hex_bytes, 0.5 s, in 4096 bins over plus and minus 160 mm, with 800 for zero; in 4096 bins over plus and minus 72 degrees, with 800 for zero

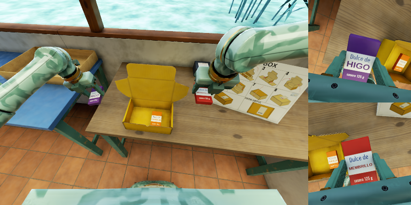R 188 310 298, 4 94 34, 99 0 -11, 56. L -288 407 369, 21 97 13, 97 -22 4, 57. Base. Head 0 52. Camera 580, 0 79 61, 100 0 0

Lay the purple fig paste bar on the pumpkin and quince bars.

730310AB38048088058387CF8B88097C68138CA804800800800800800
